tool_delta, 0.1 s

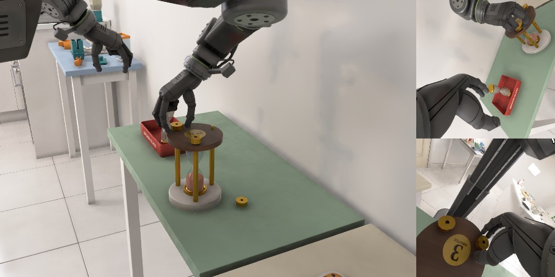R -64 360 839, 0 100 0, -93 0 -36, 35, tips 13 15 104, 20 63 106, 5 63 105, -8 34 55, -18 33 50. L -238 288 1030, -3 95 31, -100 0 -9, 50, tips 13 -7 105, 20 -71 106, 5 -70 105, -8 -34 56, -18 -32 50. Base. Camera 533, 0 42 91, 100 -1 0

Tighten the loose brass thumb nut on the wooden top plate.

R500499500500500500499t500500500i500500500m500500501l500500500 L500500500500500500501t500500500i500501500m500501500r500500500l500500500 B500500500
